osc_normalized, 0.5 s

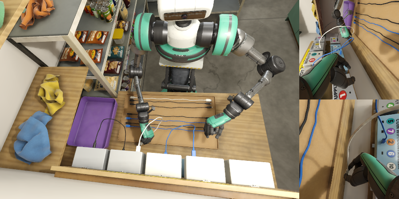R 574 -151 77, 58 -39 -71, 56 83 0, 4, tips 16 33 124, 16 59 125, 7 44 67, -10 41 60, -21 40 54. L 504 212 214, 71 8 -70, -11 99 0, 16, tips 15 -25 124, 15 -68 125, 7 -43 74, -10 -40 66, -21 -39 60. Base. Camera 699 50 1034, -38 -21 -90, -20 97 -14

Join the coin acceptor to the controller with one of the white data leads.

[-0.044, 0.117, 0.524, 0.084, -0.124, 0.498, 1.00, 0.000, 0.047, -0.018, 0.007, -0.046, -0.022, 0.001, 0.007, -0.020, 0.001, 0.007, -0.013, 0.001, 0.013, -0.026, 0.000, 0.000, 0.000, 0.000, 0.000, 0.000, 0.68, 0.000, 0.000, 0.000, 0.000, 0.000, 0.000, 0.000, 0.000, 0.000, 0.000, 0.000, 0.000, 0.000, 0.000, 0.000, 0.000, 0.000, 0.000]
